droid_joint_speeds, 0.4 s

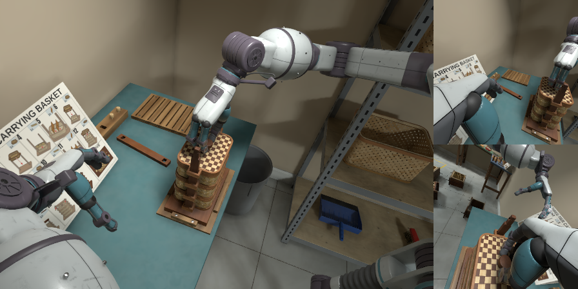R joints 62 51 -52 115 77 -68 -12, 599 -130 228, -1 -1 -100, 42 91 -1, 20, tips 20 38 153, 34 81 154, 8 77 154. L joints 75 39 -57 73 110 -75 -17, 742 134 255, -47 -36 -81, -61 79 0, 119, tips 21 26 145, 30 -142 146, 5 -143 148. Torso joints 542. Base. Camera 487 456 795, 10 -71 -69, -95 -28 15

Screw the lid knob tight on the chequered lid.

[-0.20, -0.11, 0.08, 0.40, -1.29, -0.49, 2.00, 0.95, 0.000, 0.000, 0.000, 0.000, 0.000, 0.000, 0.002, -0.003, 0.000, 0.00, 0.00, 0.00, -0.01, 0.00, 0.00, -0.01, 0.00, 0.000, 0.000, 0.000, 0.000, 0.000, 0.000, 0.000, 0.000, 0.000, 0.001, 0.000, 0.000, 0.000]
